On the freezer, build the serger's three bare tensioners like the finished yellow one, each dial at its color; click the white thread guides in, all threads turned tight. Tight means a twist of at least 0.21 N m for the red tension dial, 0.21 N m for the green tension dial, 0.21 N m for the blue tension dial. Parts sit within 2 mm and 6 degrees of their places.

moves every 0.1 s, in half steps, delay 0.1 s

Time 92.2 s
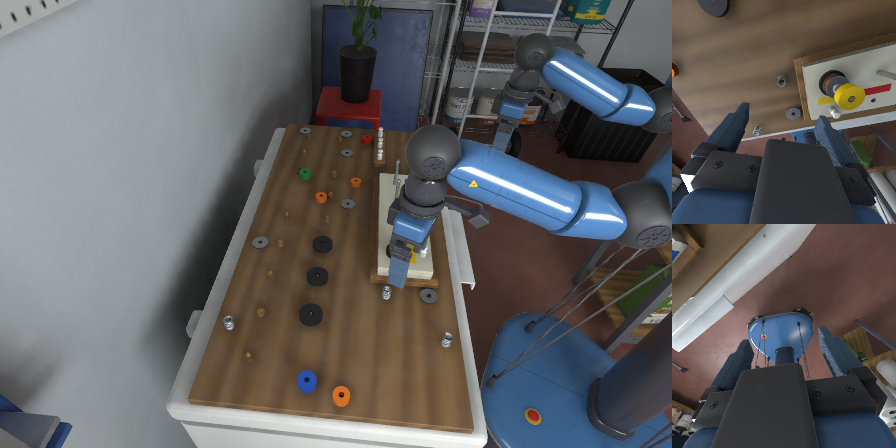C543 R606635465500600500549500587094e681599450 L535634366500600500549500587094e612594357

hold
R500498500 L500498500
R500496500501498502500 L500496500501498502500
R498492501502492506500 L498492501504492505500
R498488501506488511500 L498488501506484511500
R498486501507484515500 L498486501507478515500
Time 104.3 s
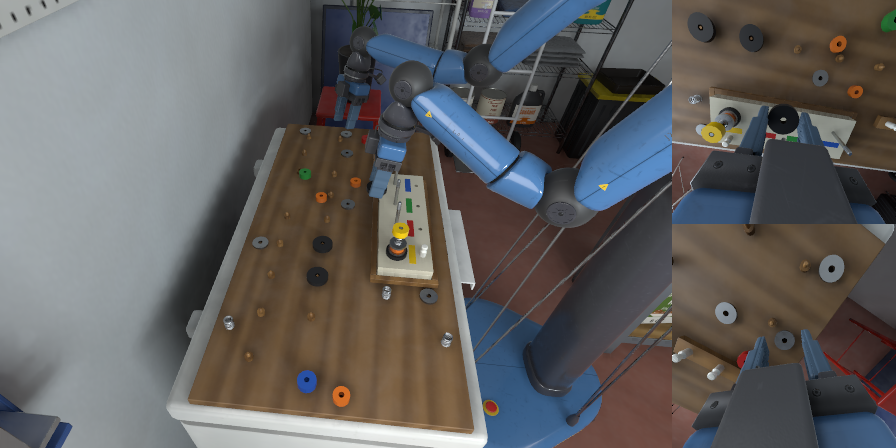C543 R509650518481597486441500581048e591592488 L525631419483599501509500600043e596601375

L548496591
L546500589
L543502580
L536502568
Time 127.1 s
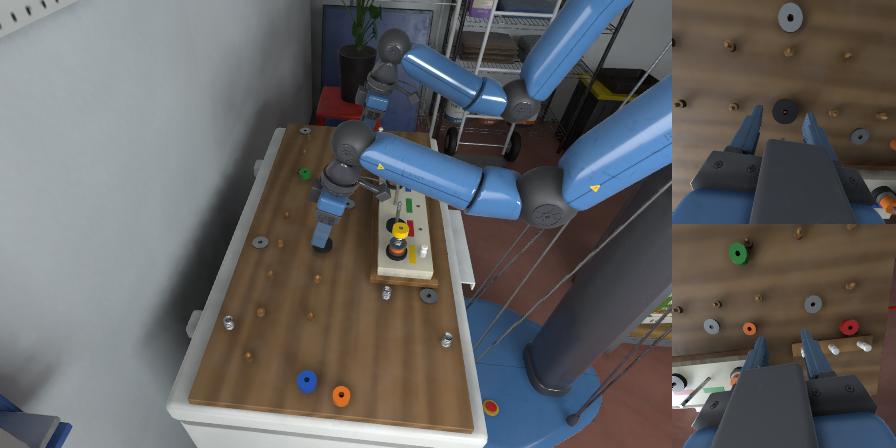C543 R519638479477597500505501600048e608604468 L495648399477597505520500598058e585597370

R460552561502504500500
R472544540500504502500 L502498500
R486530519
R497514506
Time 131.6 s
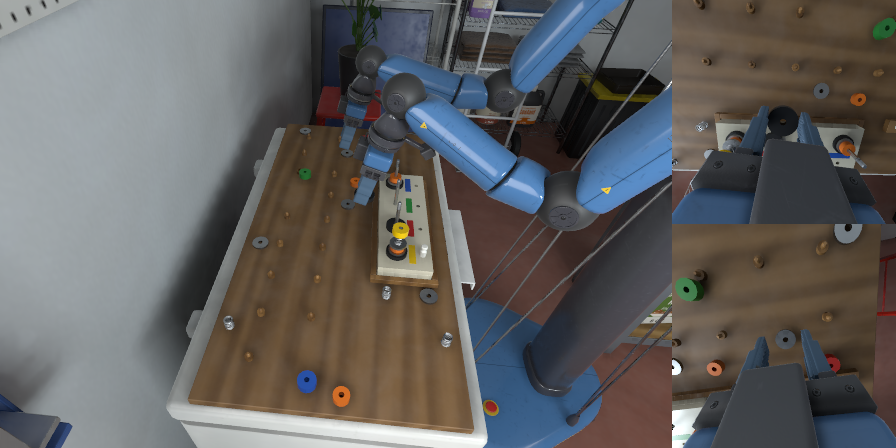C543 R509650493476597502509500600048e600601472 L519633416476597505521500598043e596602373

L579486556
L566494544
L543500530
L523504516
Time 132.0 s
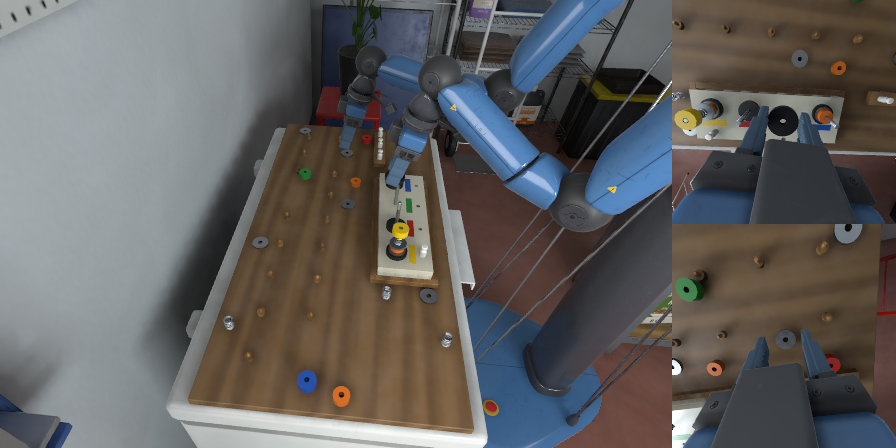C543 R509650493476597502509500600048e600601472 L535630426476597505521500598043e604604375

hold
L502502500
hold
hold
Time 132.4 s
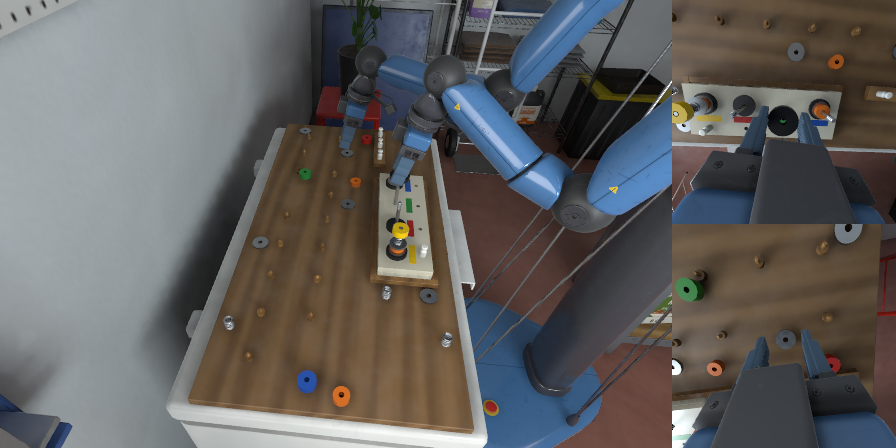C543 R509650493476597502509500600048e600601472 L537631428477597505521500598043e605604375

hold
L500502500
L500506500
L500510500
L500510500
L500510500
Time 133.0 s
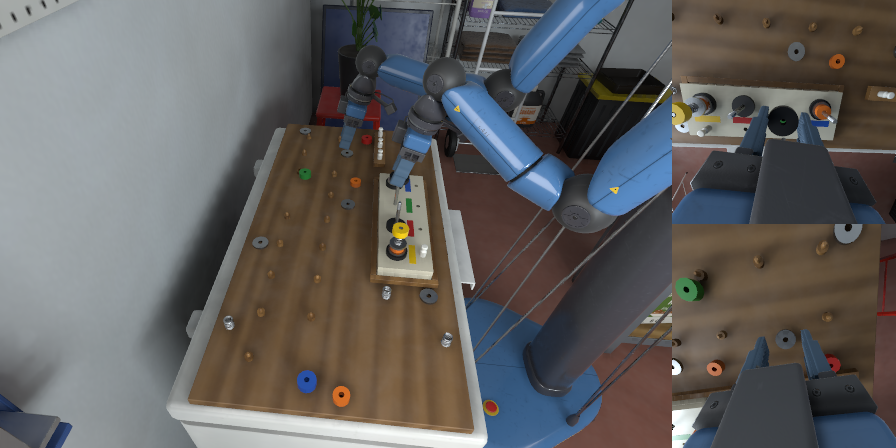C543 R509650493476597502509500600048e600601472 L537632428477597505521500598043e605604375

L500510500
hold
hold
hold
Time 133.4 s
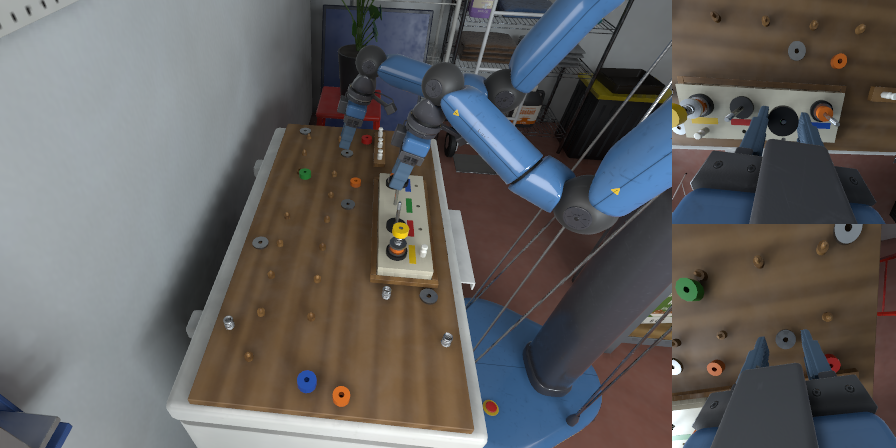C543 R509650493476597502509500600048e600601472 L537634428477597505521500598043e606604374

R500508500 L502518500
R500516500 L502538500
R502524498 L500552500
R502530498 L500554500
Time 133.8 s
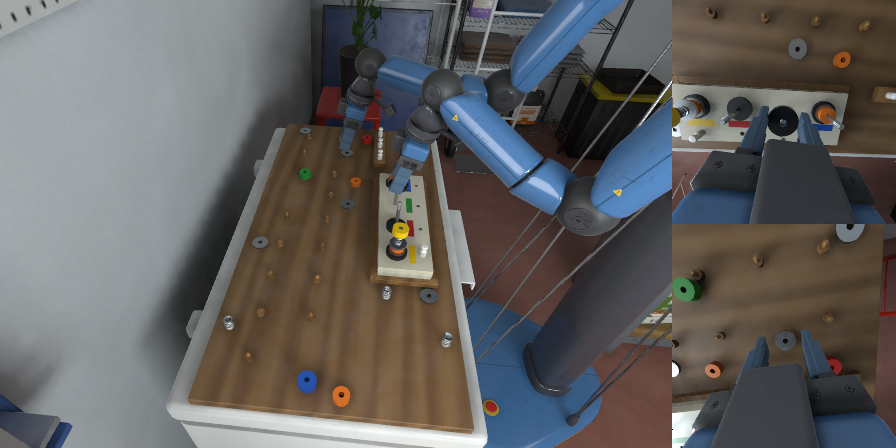C543 R509652493476597502509500600048e601601472 L537638428477597505521500598043e607605373

R502528500 L500548498
R500522500 L500538498
R500514500 L500524500
R500506500 L500512500
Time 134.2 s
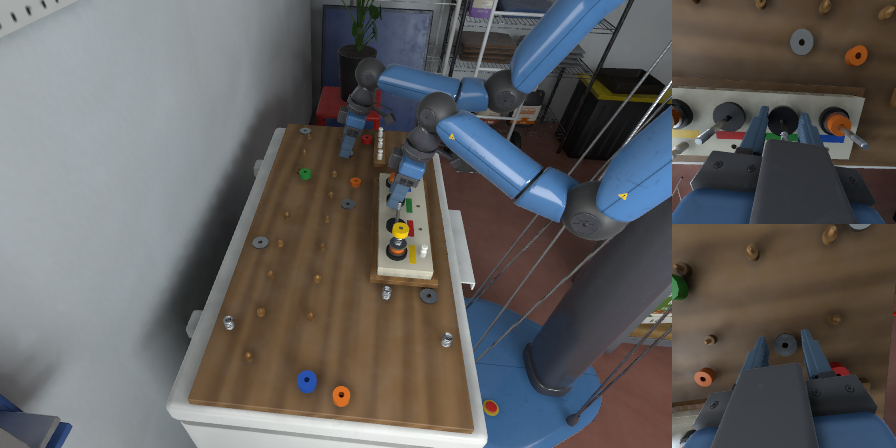C543 R510658493477597502509500600048e601601472 L537649428477597505521500598043e609605372

hold
hold
R500500500500500500481 L502500500500500500512
hold
hold
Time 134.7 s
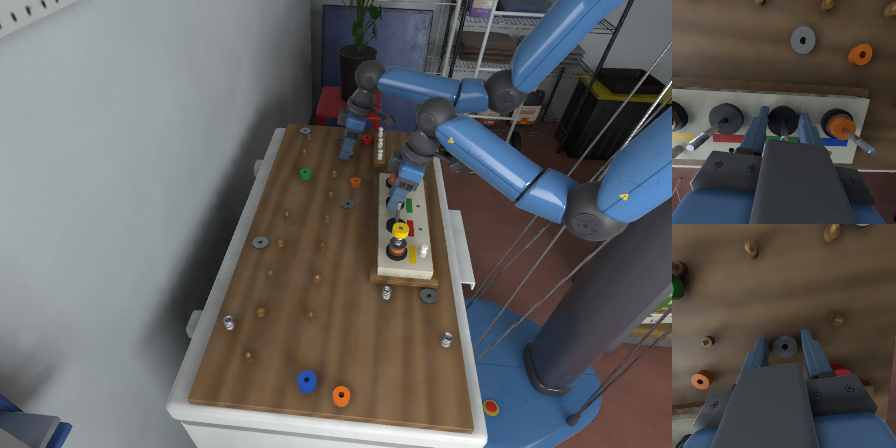C543 R510659493476597502509500600048e601601472 L537650428477597505521500598043e609605372

hold
hold
hold
hold
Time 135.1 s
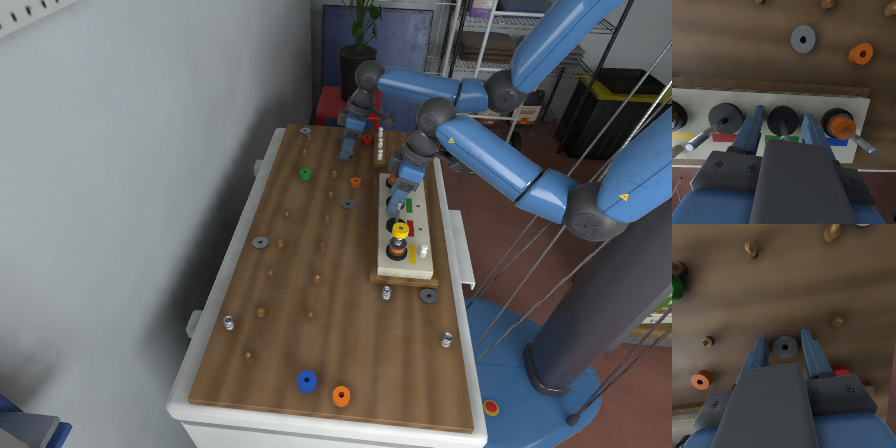C543 R510659493476597502509500600048e601601472 L537650428477597505521500598055e609605372

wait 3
R500500500500500500494
hold
hold
L500484498
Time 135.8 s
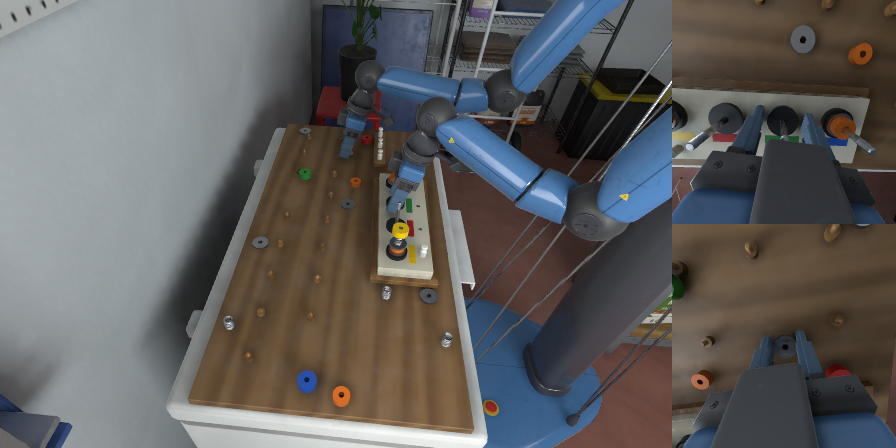C543 R510659493476597502509500600034e601601472 L537650428477597505521500598055e609605372

L500464498
L500446498500498500500
R502498498 L501434494500494500500
R503486494 L502428480500488500500
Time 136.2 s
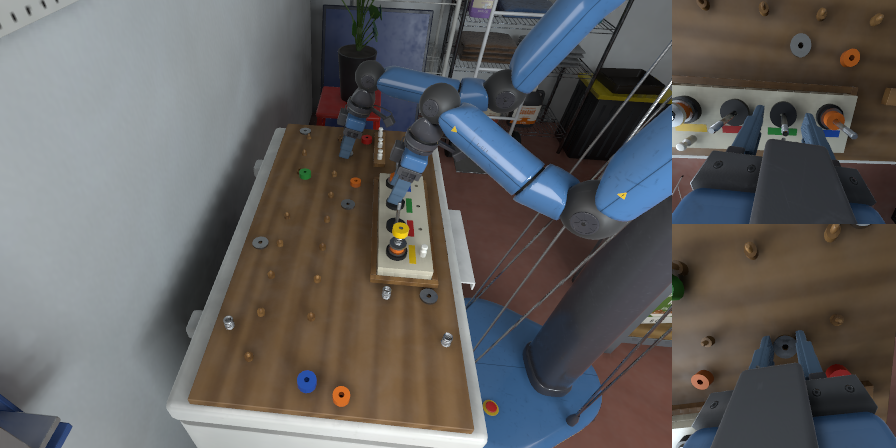C543 R510659493476597502509500600034e601601472 L537641427477597505520500598055e608605372

R505474486 L505430466500480500500
R513464465 L508436453500472502500
R523460442 L509446443500466502493
R533456425 L510458441504464504500
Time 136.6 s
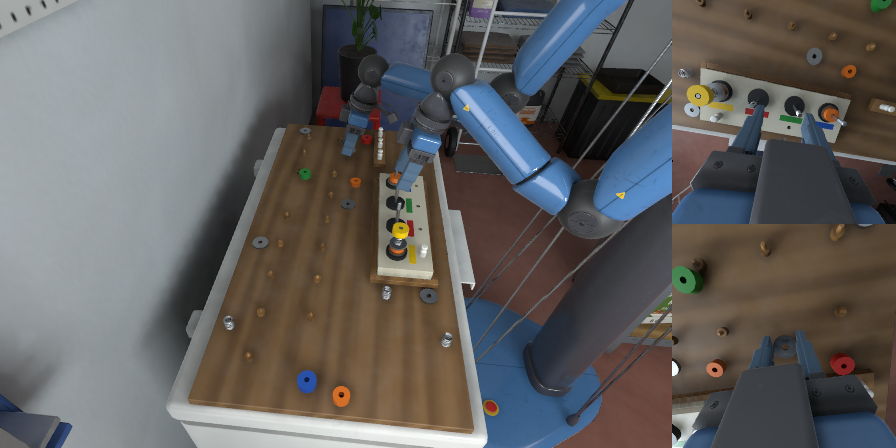C543 R512653487476597502509500600034e603602471 L538627419475597501503500600055e607605372

R536454417 L508468440505464509500
R536454413 L509478443505464511500
R534454413 L509486443505464511500
R536456413 L507492442507464511500
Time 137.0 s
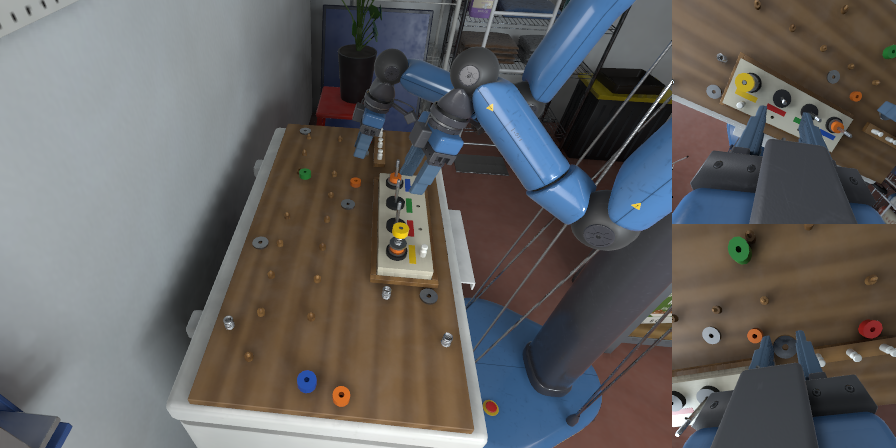C543 R519643469476597503509500600034e610605465 L540620406469595498476495597048e611606367

R536458413 L507498442505464511500
R536460411 L510506441503464506500
R534464413 L510512441502464502500
R534472413 L512522441498464496500
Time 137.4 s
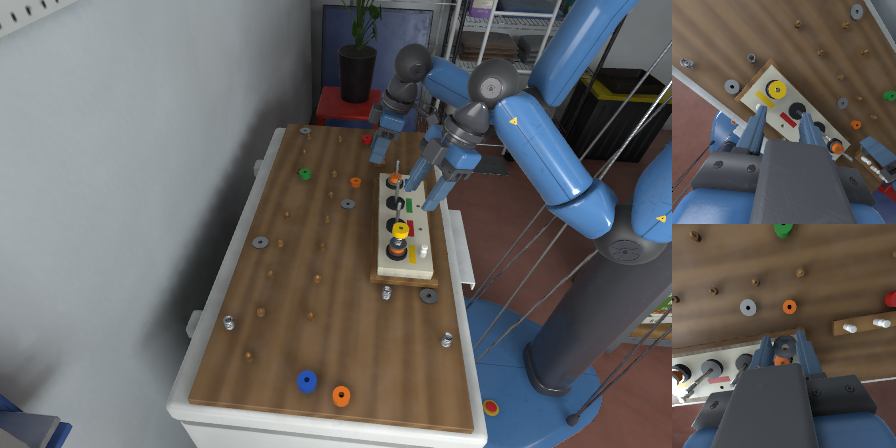C543 R527634450476597503509500600034e615606461 L542620393465593492451489586048e618608361

R534480415 L514532441497466492500
R531490423 L514544439497466490500
R526498434 L514552441495464489500
R516502457 L515564441495464489500
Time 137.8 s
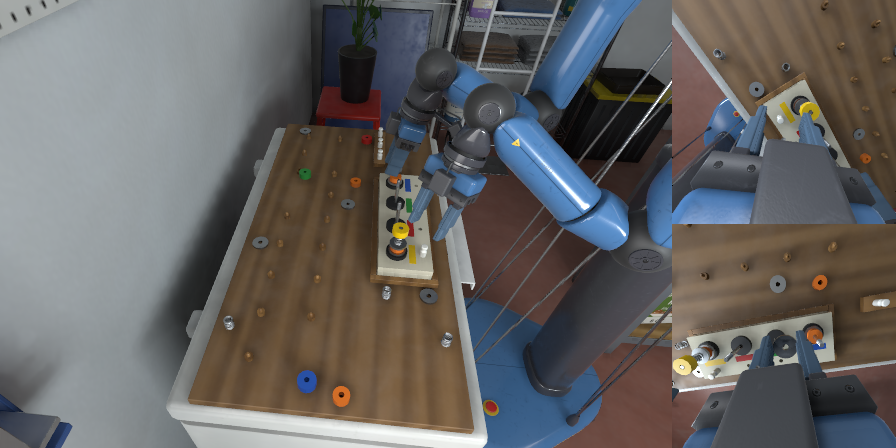C543 R535631432476597503509500600034e617606457 L545629380475595482429494570048e623608358

R508504479 L515572443497466492500
L513572449497468494500
L510564459498474498500
L507548472500484500500
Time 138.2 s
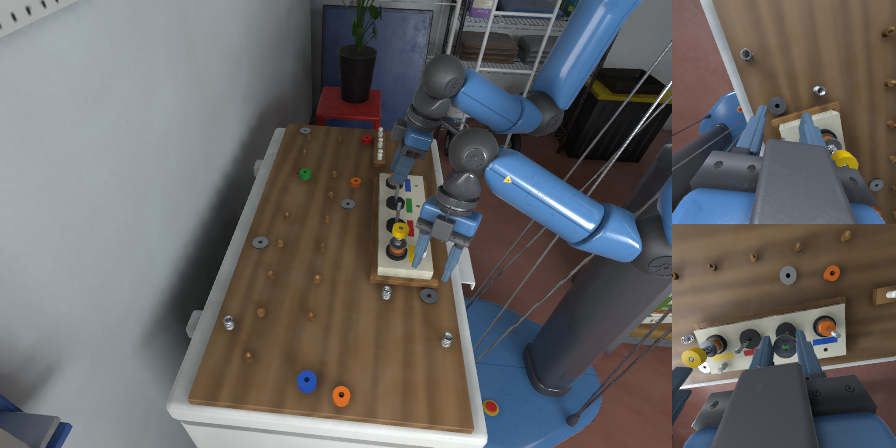C543 R536631428476597502509500600034e617606455 L547644368486596475413500550048e628608355

L503532486500492502500
L501516494
hold
L502498500500500500500
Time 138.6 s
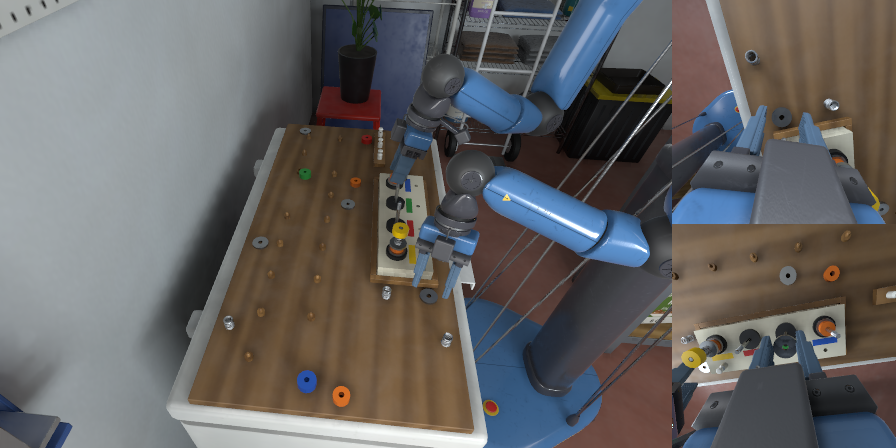C543 R536631428476597502509500600034e617606455 L548650365486596474411500545048e630608355

hold
hold
R500502500
R500506500
R500510500
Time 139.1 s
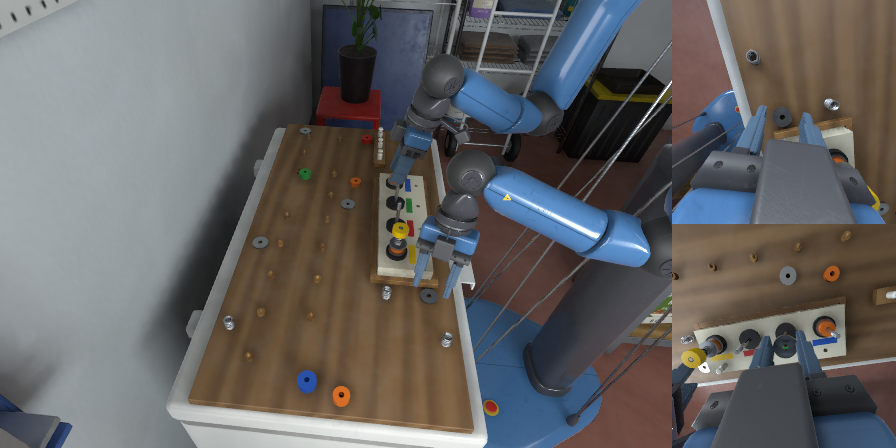C543 R536631428476597502509500600034e617606456 L548650365487596474411500545048e631608354

R500510500
R500510500
R500508500
R500506500
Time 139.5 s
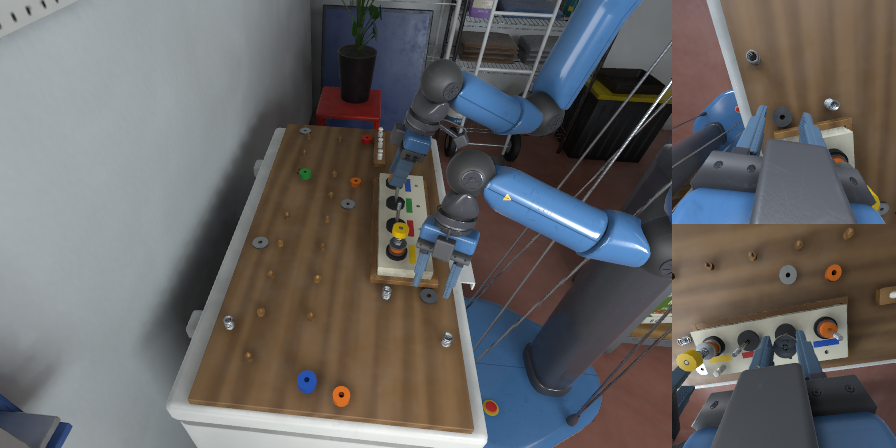C543 R536634428476597502509500600034e618606456 L548650365487596474411500545048e631608354

L500500500
hold
hold
R500524500
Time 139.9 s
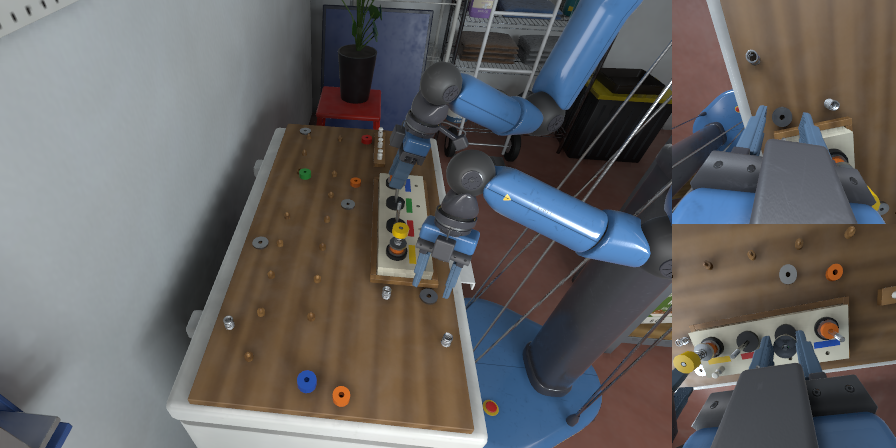C543 R536635428476597502509500600034e618606456 L548650365487596474411500545048e631608354

R500552500
R500562500
R500554500
R500534500
